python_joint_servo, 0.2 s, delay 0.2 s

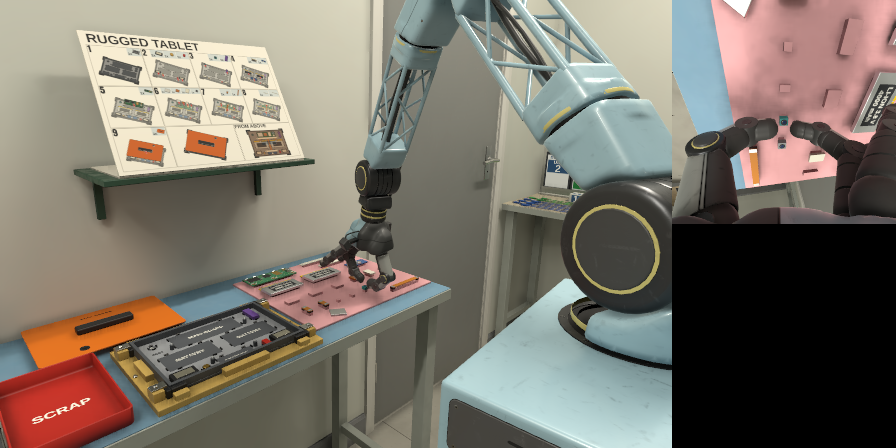R joints 22 38 -1 113 3 19 -21, 661 -258 29, 16 -7 -98, 98 -7 17, 14, tips 0 -20 158, 30 124 157, 0 18 160, -30 122 159. Torso joints 479. Base. Camera -9 570 461, 66 -71 -25, -73 -68 0
arm.servo_j([0.389, 0.669, -0.020, 1.967, 0.047, 0.328, -0.369])
arm.gripper.move(0.014)
arm.move_thumb(0.000, -0.020, 0.158)
arm.move_index(0.030, 0.124, 0.157)
arm.move_middle(0.000, 0.018, 0.160)
arm.move_ring(-0.030, 0.122, 0.159)
torso.move(0.479)
base.move(0.000, 0.000, 0.000)

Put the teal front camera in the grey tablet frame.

arm.servo_j([0.389, 0.683, -0.019, 1.963, 0.047, 0.314, -0.370])
arm.move_index(0.030, 0.125, 0.157)
arm.move_ring(-0.030, 0.126, 0.155)
